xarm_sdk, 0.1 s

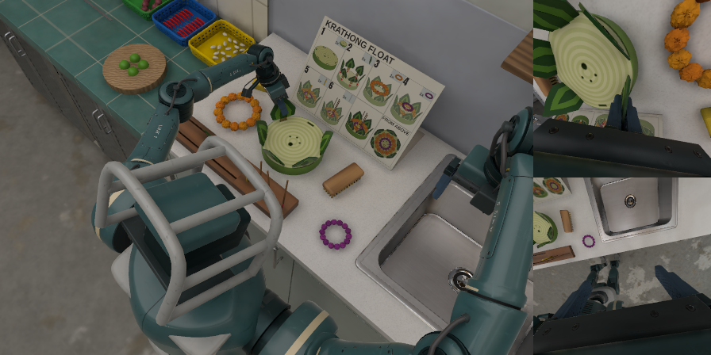R 371 -305 1456, 0 0 -100, 0 -100 0, 110. L 630 293 991, 9 -37 -92, 47 83 -29, 5. Base. Camera -86 -271 2109, 38 34 -86, 66 -75 0
right.set_servo_cartesian([371.4, -305.2, 1455.9, -180.0, 0.0, 0.0])
right.set_gripper_position(850)
left.set_servo_cartesian([630.1, 292.9, 991.4, -162.4, 14.5, 155.0])
left.set_gripper_position(39)
base.move(0.0, 0.0, 0.0)

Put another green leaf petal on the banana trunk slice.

right.set_servo_cartesian([371.3, -305.2, 1455.9, -180.0, 0.0, 0.0])
left.set_servo_cartesian([630.1, 292.9, 986.4, -162.5, 14.5, 155.0])
left.set_gripper_position(0)
base.move(0.0, 0.1, 0.0)
